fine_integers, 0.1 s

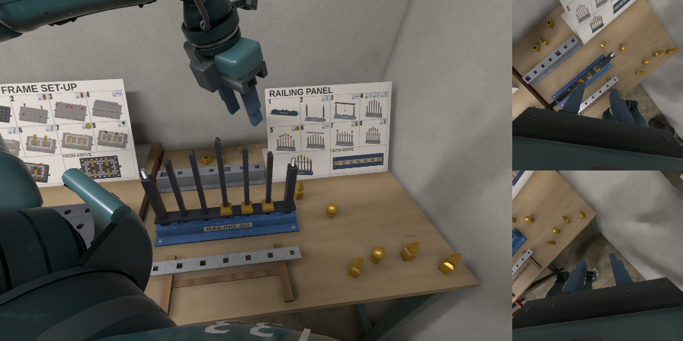R 386 -269 334, 34 6 -94, 17 -99 0, 43. L 388 274 374, 33 -6 -94, -17 -99 0, 45. Base. Head 35 42. Camera 98 47 570, 61 42 -67, 57 -82 0
38649,-26853,33425,-30557,-2650,-5398,4263,38759,27391,37416,30575,-2637,5348,4544,0,0,0,6067,7337

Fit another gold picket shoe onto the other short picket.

38654,-26837,33425,-30559,-2651,-5397,4263,40084,30201,35053,30577,-2402,5529,5025,-4,1,0,6044,7335
